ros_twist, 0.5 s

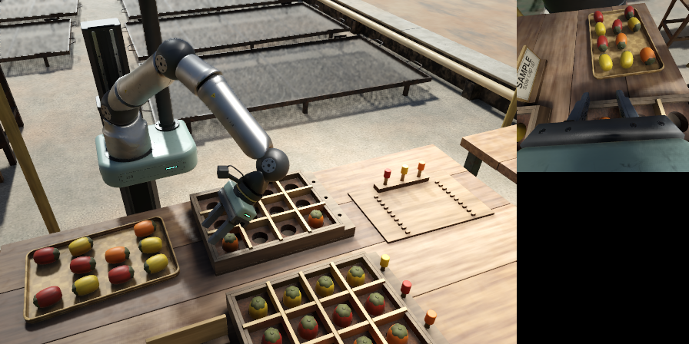R 591 130 98, -2 -71 -70, -100 3 0, 50. Base. Camera 1307 -20 802, -75 29 -59, 37 93 -1

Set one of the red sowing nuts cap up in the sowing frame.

twist: {linear: {x: -0.016, y: -0.217, z: -0.026}, angular: {x: 0.02, y: -0.01, z: 0.02}}
gripper: {position: 0.049}
cmd_vel: {linear: {x: 0.000, y: 0.000}, angular: {z: 0.000}}
